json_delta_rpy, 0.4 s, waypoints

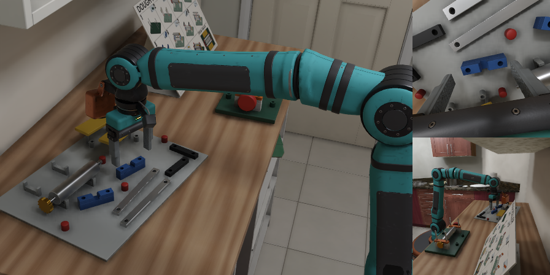R 720 82 64, 0 0 -100, 23 97 0, 88. Camera 91 934 807, 38 -74 -55, -87 -49 6

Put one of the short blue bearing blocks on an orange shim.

{"arm": {"position": {"x": 0.8, "y": 4.1, "z": -30.5}, "rotation": {"roll": 0.3, "pitch": -0.1, "yaw": 0.0}}}
